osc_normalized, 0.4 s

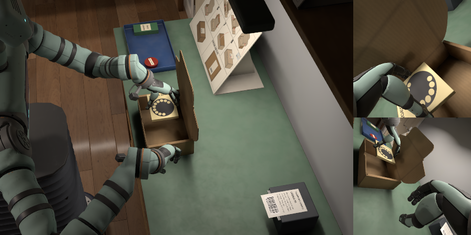R 484 -253 954, 13 12 -98, 75 64 18, 31, tips 12 17 104, 17 61 105, 4 61 105. L 515 25 905, 0 0 -100, -100 0 0, 81, tips 13 11 103, 18 -88 105, 3 -87 105. Base. Camera 363 -1068 2095, 12 65 -75, 98 -19 -1

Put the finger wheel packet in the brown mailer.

[-0.001, 0.005, 0.002, 0.000, 0.000, 0.000, 0.22, 0.000, 0.000, 0.000, 0.000, 0.000, 0.000, 0.000, 0.000, 0.000, -0.002, -0.002, -0.039, 0.006, -0.011, 0.005, -0.75, 0.000, 0.000, 0.000, 0.000, 0.000, 0.000, 0.000, 0.000, 0.000, 0.000, 0.000, 0.000]
